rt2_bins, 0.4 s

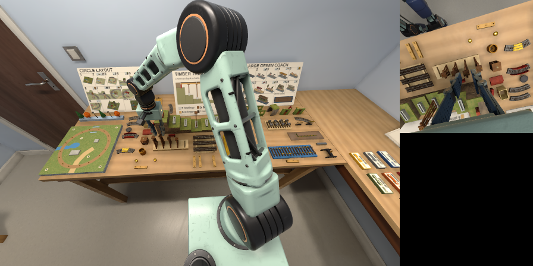R 442 322 144, 1 1 -100, 0 100 1, 29. Base. Camera -5 130 699, 61 -4 -79, -6 -100 0

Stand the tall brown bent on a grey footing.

0 128 128 112 128 128 128 201 128 128 128
